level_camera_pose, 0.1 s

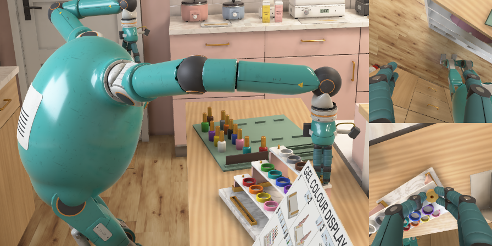R 308 599 1236, 0 100 0, -20 0 -98, 15, tips 0 -16 145, 12 16 146, -12 17 146. L -229 532 2169, 0 100 0, 42 0 -91, 126, tips 0 75 145, 12 -74 147, -12 -74 147. Base. Camera 750, -1 34 94, 100 4 0
R577650559500600500480500402015t500500500i500500500m500500500 L443633792500600500542500409126t500500500i500500500m500500500 B500500500

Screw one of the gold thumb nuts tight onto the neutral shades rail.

R577650558500600500435500424000t500509496i500494498m500492497
